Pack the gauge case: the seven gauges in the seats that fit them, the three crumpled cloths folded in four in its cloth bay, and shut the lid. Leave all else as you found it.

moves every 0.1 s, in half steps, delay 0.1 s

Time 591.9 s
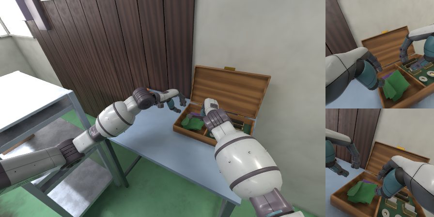C538 R546642404489587548539459582026t522535653i530581654m506581654e561617243 L518641422548587512444541428026t521465653i530419654m506418654e379651358

Le535534461
Le546542451
Le548538451
Le550534451
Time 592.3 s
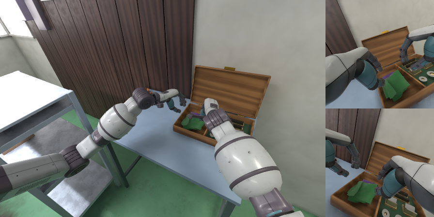C538 R546642404489587548539459582026t522535653i530581654m506581654e561617243 L518641422548587512444541428026t521465653i530419654m506418654e385656352

L500500502e551530448
Le555528448
Le543520458
L500500500
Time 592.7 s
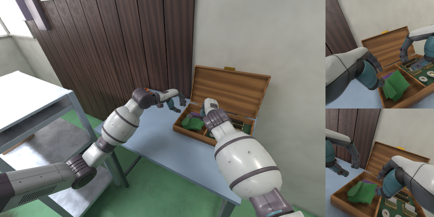C538 R546642405489587548539459582026t522535653i530581654m506581654e561617243 L518641422548587511444541428026t521465653i530419654m506418654e395663342

hold
hold
hold
hold
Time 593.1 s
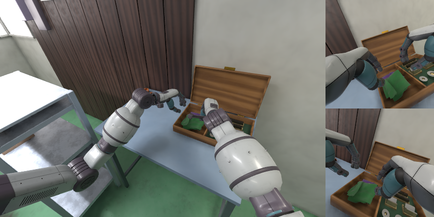C538 R546642405489587548539459582026t522535653i530581654m506581654e561617243 L518641422548587512444541428026t521465653i530419654m506418654e398664339

R493498495500498498500t500497500i500503500m500503500 L487498510500496502500t500504500i500496500m500497500e480496517
R485498492t500493500i500507500m500507500 L469498521501494504500t500507500i500493500m500494500e453486539
R476496487501496496500t500491500i500508500m500508500 L444496536501492508500m500494500e425472559
R468492484503494494500t500494500i500506500m500506500 L430492548501490510500e436472549
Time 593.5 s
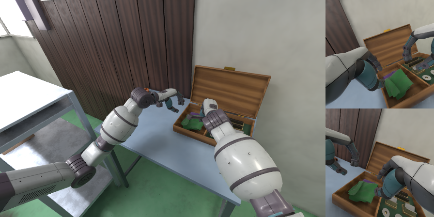C538 R544641403490587548538458583035t521530653i530586654m506586654e561617242 L514641425545588514445540426035t521470653i530414654m506414654e393663343

R465494481503492492500 L423492553502488512500e461484528
R465496479503492494500 L426498549500488512500e474492516
R469496478503494494500 L428496550500488514500e472488518
R469494480503494494500 L425494555502488514500e469484523
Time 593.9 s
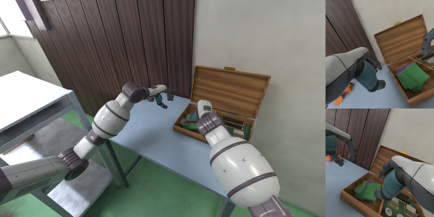C538 R537640399492586550531454583043t521526653i530590654m506590654e562618239 L498640436537591518448536422039t521472653i530412654m506412655e383659350

R465494481503492494500 L425494553502488514500e467484523
R463496481503492494500 L423496553500486512500e467484523
R465494481503492494500 L427496555499486510500
R467494480503494494500 L427500557499486508500
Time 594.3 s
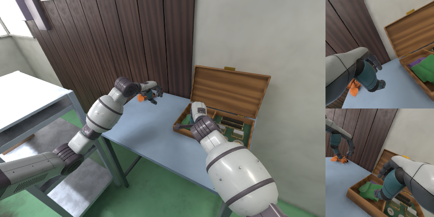C538 R530638396494585552525451583044t521526653i530590654m506590654e562619236 L482639447527594521453532418039t521472653i530412654m506412655e377656354

R467494480503494494500 L429504558499486506500
R465494481501492494500 L430506560499486504500
R465494481501492494500 L430508562498486502500
R465496481503492494500 L430508562498486502500
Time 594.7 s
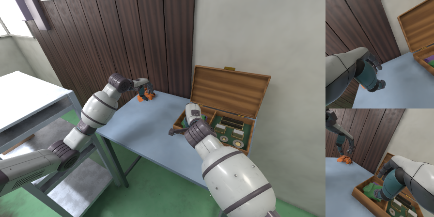C538 R523637391496584553517448584044t521526653i530590654m506590654e562620233 L465640461521595522461529413039t521472653i530412654m506412655e369653358

R467496480503494494500 L430508562498486502500
R467494480503494494500 L432508562498488502500
R467494480503494494500 L430508562498486502500
R465494481503492494500 L430506562498486502500
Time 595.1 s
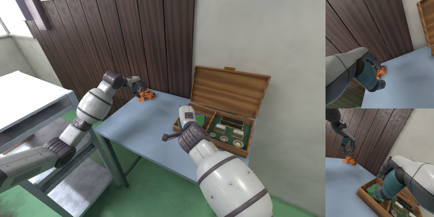C538 R516636387498583555511445583044t521526653i530590654m506590654e562621230 L450642474518596522469527409039t521472653i530412654m506412655e365649361

R465494481503492494500e503494492 L432508562498486502500
R467496482501492494500 L432508560498486502500
R472496486501494496500 L444508548498488502500
R480498489501496496500 L461506536500492502500
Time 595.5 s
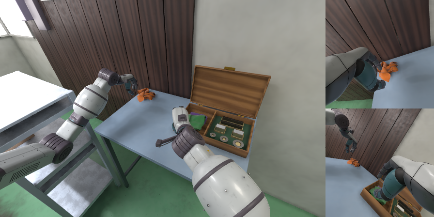C538 R509635383498582557504443582044t521526653i530590654m506590654e562621229 L436644485514597522477525406040t521472653i530412654m506412655e362645364

R489498493 L480502519
L493500505
hold
L500500500
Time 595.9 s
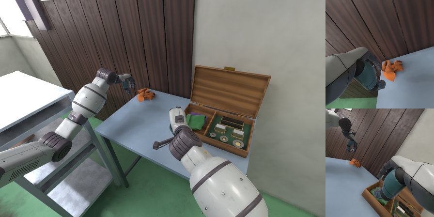C538 R508634382499582557503443582044t521526653i530590654m506590654e562621229 L434644488513597522478525406040t521472653i530412654m506412655e361645364

L500502502
L503510504496498501500
L507522505492498503500
L513536506489496506500
L516548510487496508500
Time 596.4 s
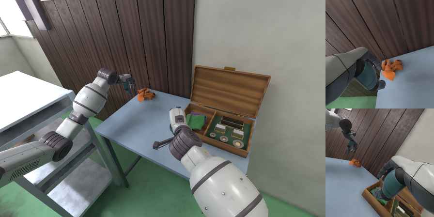C538 R508634382499582557503443582044t521526653i530590654m506590654e562621229 L434646488513597520479522405040t521472653i530412654m506412655e363644365

L518552512485496510500
L516554512485496510500
L516552512485496510500
L516554512485496508500
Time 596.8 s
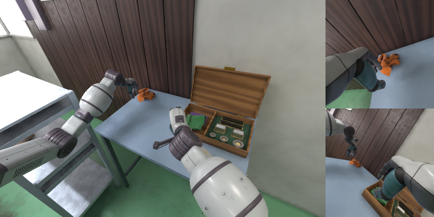C538 R508634382499582557503443582044t521526653i530590654m506590654e562621229 L437658490505599509481510402040t521472653i530412654m506412655e371639368

L516550514485496508500
L512550516489496508500
L511548523495498505500
L508546527
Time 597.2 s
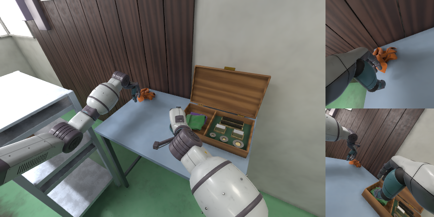C538 R508634382499582557503443582044t521526653i530590654m506590654e562621229 L440669493500600499484499401040t521472653i530412654m506412655e380633370

L503536524
L502526516
L501516506
L500506502
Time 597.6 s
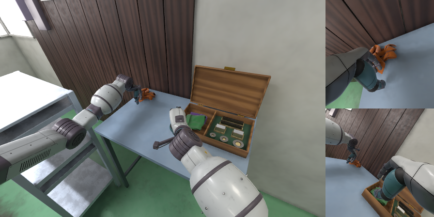C538 R508634382499582557503443582044t521526653i530590654m506590654e562621229 L441675497499600498484498401040t521472653i530412654m506412655e383630371

hold
hold
hold
L500502500
hold
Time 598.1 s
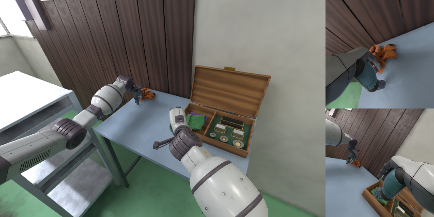C538 R508634382499582557503443582044t521526653i530590654m506590654e562621229 L441676497499600499484499401040t521472653i530412654m506412655e383631371

L500504500
hold
L500504500
hold
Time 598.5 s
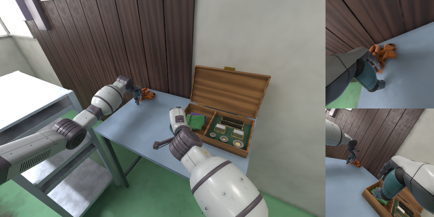C538 R508634382499582557503443582044t521526653i530590654m506590654e562621229 L441677497499600499484499401040t521472653i530412654m506412655e383631371

hold
hold
L500500498
L498502488
L495504477
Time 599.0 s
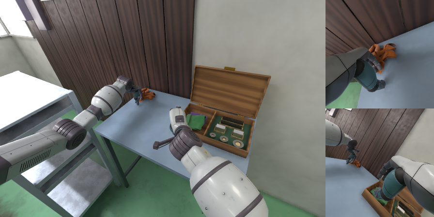C538 R508634382499582557503443582044t521526653i530590654m506590654e562621229 L441677497499600499484499401040t521472653i530412654m506412655e383631371

L494504469
L494502469
L496502468
L496504468
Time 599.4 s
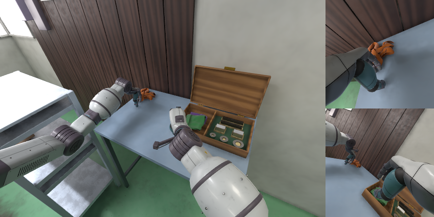C538 R508634382499582557503443582044t521526653i530590654m506590654e562621229 L439677491499600500484500401040t521472653i530412654m506412655e378638368

L496504470
L494504471
L494504471
L494506469
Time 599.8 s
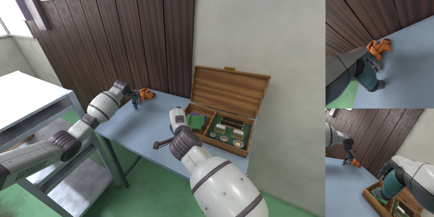C538 R508634382499582557503443582044t521526653i530590654m506590654e562621229 L439678484499600500484500401039t521472653i530412654m506412655e374644364

L496506468498500500500t500501500
L496506468
L496506468
L494506471t500502501
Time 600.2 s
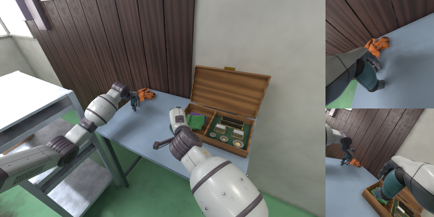C538 R508634382499582557503443582044t521526653i530590654m506590654e562621229 L437678477499600500484500401039t521471653i530412654m506412654e369650360

L495504480
Li500500501
Lt500503500
hold
L500500500500500500500t500501500i500499500
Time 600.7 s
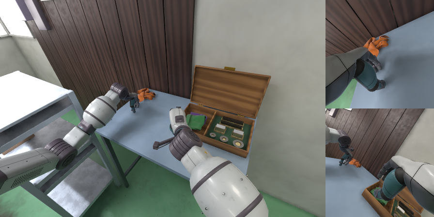C538 R508634382499582557503443582044t521526653i530590654m506590654e562621229 L437678475499600499484499401041t521473653i530412655m506412654e368652359

Lt500499500
L500498502498500500500
L503492506
L503486510
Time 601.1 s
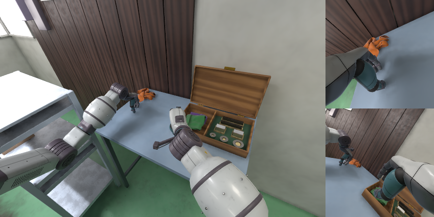C538 R508634382499582557503443582044t521526653i530590654m506590654e562621229 L437678475499600499484499401041t521473653i530412655m506412654e368651359

L504484516
L502488518
L502490518
L502490518
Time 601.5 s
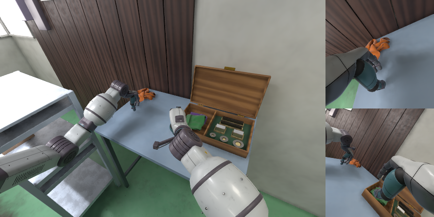C538 R508634382499582557503443582044t521526653i530590654m506590654e562621229 L437675478499600498484498401041t521473653i530412655m506412654e370648362

L502490516500500500500
L501496510
L503496506
hold
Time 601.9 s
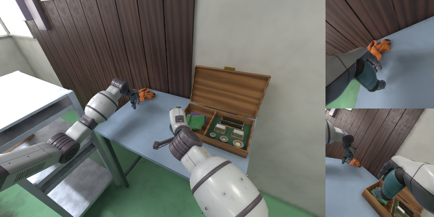C538 R508634382499582557503443582044t521526653i530590654m506590654e562621229 L438673480499600498484498401041t521473653i530412655m506412654e372646363

L500500500
hold
hold
hold
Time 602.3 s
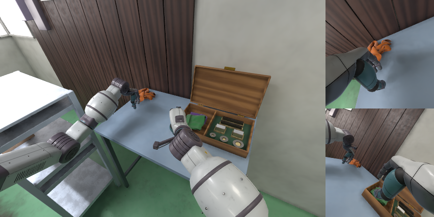C538 R508634382499582557503443582044t521526653i530590654m506590654e562621229 L438673481499600498484498401041t521473653i530412655m506412654e372646363

L501500510
L503500520
L507500533
L508504541
L509502547
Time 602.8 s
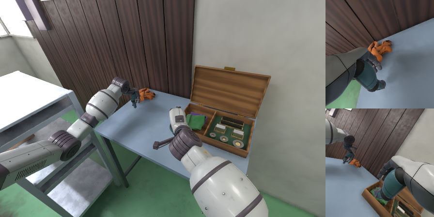C538 R508634382499582557503443582044t521526653i530590654m506590654e562621229 L439673484499600498484498401041t521473653i530412655m506412654e374643365

L509502547
L508508545
L508516539
L506522527
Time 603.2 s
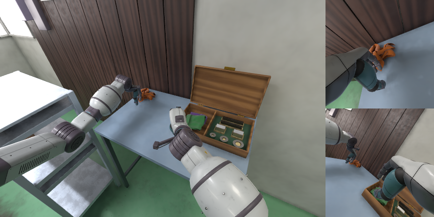C538 R508634382499582557503443582044t521526653i530590654m506590654e562621229 L440675495499600497484497401041t521473653i530411655m506412654e383631371

L502520516
L499514506
hold
hold
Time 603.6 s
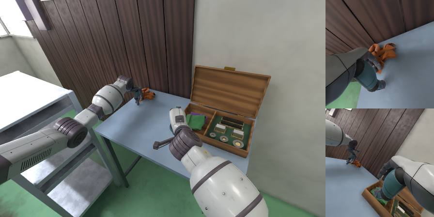C538 R508634382499582557503443582044t521526653i530590654m506590654e562621229 L441678498499600498484498401040t521473653i530412655m506412654e384629371

hold
L500504500
hold
hold
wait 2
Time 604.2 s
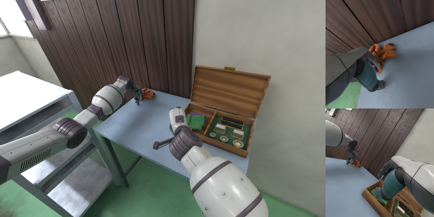C538 R508634382499582557503443582044t521526653i530590654m506590654e562621229 L441678498499600499484499401040t521473653i530412655m506412654e384630371

hold
Li500499500
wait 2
L499504494
L496504484m501499500
R500500500 L494504475
L494504473
L494504473
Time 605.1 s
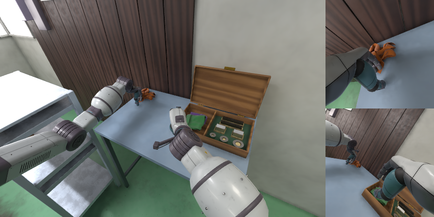C538 R508634382499582557503443582044t521526653i530590654m506590654e562621229 L440678495499600499484499401041t521473653i530411655m506411654e381635369

L494504473i500501500m499500500
L496504470
L496504470m499501500
L496504472
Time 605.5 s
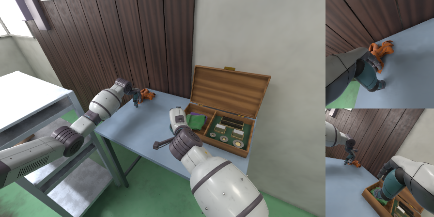C538 R508634382499582557503443582044t521526653i530590654m506590654e562621229 L439678490499600499484499401041t521473653i530411655m506411654e378640367

L494504473
L494504473i499501500
L494504473
L494504473
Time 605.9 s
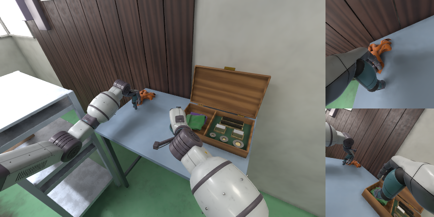C538 R508634382499582557503443582044t521526653i530590654m506590654e562621229 L439678484499600499484499401041t521473653i530411655m505412654e374645364

L494504473
L494504473i501501500
L496504472
L497504476m501500501
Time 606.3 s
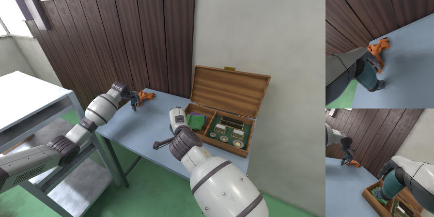C538 R508634382499582557503443582044t521526653i530590654m506590654e562621229 L437678478499600499484499401040t521473653i529412655m505412654e370650360

hold
Lm501500500
hold
hold
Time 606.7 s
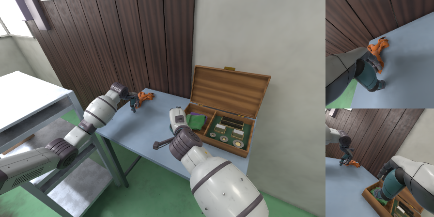C538 R508634382499582557503443582044t521526653i530590654m506590654e562621229 L437678476499600499484499401040t521473653i530412655m506412655e369651359

L500498500
L500496500i500499500m499499500
L503492504498502500500
L503488508
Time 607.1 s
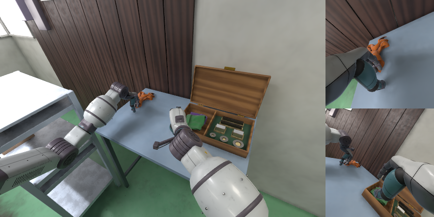C538 R508634382499582557503443582044t521526653i530590654m506590654e562621229 L437677476499600498484498401040t521473653i530412655m506412654e369651359

L504488512498500500500
L502492514
L504492516
L502492518
